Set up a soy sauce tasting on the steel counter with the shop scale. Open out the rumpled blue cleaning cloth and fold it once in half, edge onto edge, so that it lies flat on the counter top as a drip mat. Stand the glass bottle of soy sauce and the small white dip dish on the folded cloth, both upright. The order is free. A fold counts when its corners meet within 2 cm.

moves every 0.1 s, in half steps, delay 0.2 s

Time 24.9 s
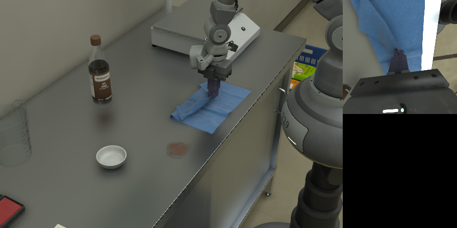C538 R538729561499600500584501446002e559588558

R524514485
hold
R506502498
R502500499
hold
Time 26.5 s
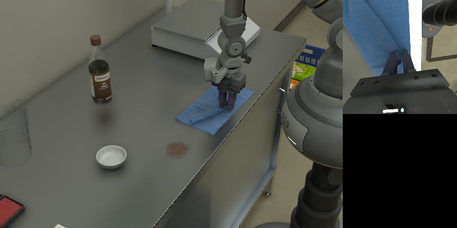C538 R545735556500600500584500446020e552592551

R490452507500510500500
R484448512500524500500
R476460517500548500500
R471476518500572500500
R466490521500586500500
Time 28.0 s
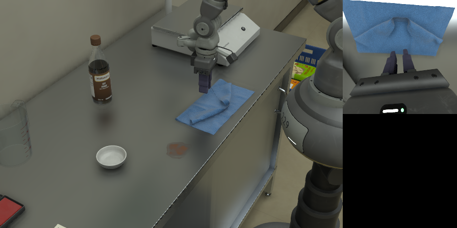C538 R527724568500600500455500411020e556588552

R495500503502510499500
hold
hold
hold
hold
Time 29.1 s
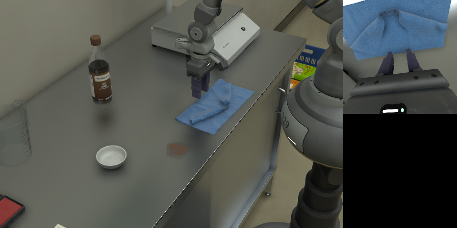C538 R524732568501600500442501419058e550594552

R511520492
R524508485501498502500
R539502475
R551502469500498500500
R556502465500498500500
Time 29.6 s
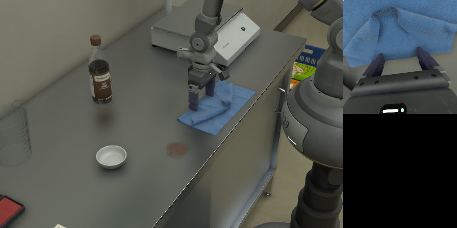C538 R527737566500600501442500418088e548597553

R559502463499496498500
R559502463
R559502463499496498500
R559502463
R559502463500496500500
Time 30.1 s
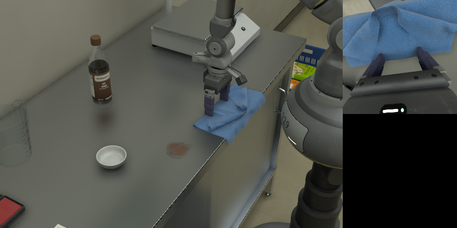C538 R540737558500600500444500417088e550594552

R559502463
R557502462
R550502467499498498500
R540502474
R527502483
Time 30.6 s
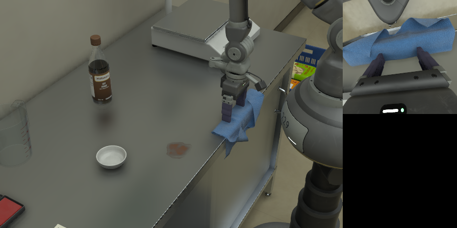C538 R553737550500600500445500416088e551593552

R515502490500498500500
hold
R503502498
hold
hold
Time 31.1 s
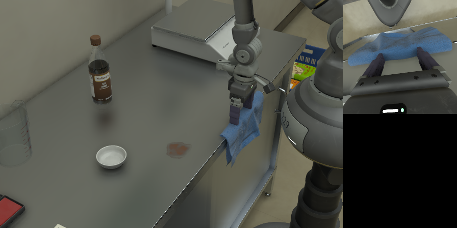C538 R555737548499600500446500416088e550594551

hold
hold
hold
hold
hold
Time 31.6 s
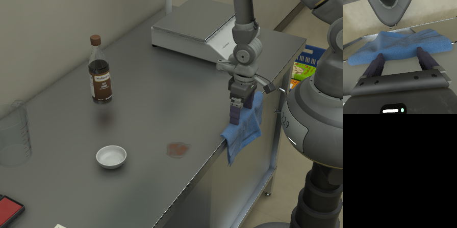C538 R556737548500600500446500416088e550594552

hold
hold
hold
hold
hold
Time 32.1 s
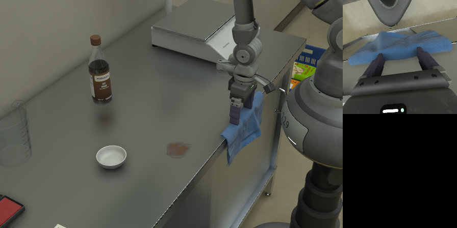C538 R556737548500600500446500416088e550594552

R489502508
R473502517
R455502530
R441502537
R434502542
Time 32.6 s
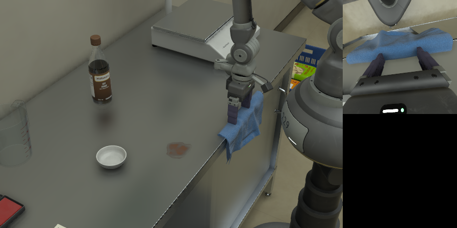C538 R552737550500600500446500416088e550594552

R432502543
R431502544
R431502544
R432502543
R434502545
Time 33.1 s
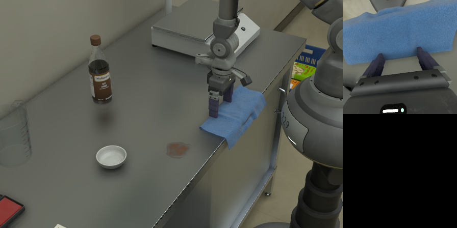C538 R536737560500600500446500416088e550595553

R434502545
R432502546
R432502543
R432502543
R432502543
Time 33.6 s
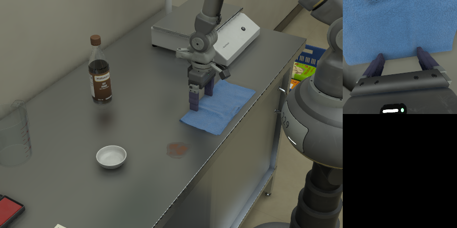C538 R522737569500600500446500416088e548599555

R432502543
R432502543
R434502542
R439502538
R450500533
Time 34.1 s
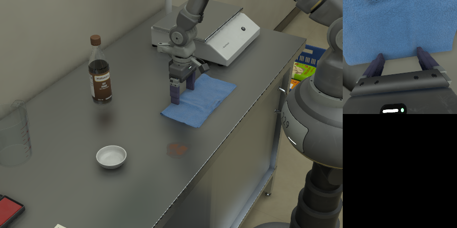C538 R507737578500600500446500416088e545605557

R466490521
R482476513501500502503
R493450505
R498430501500500500506e524452493
R500430500e526454492
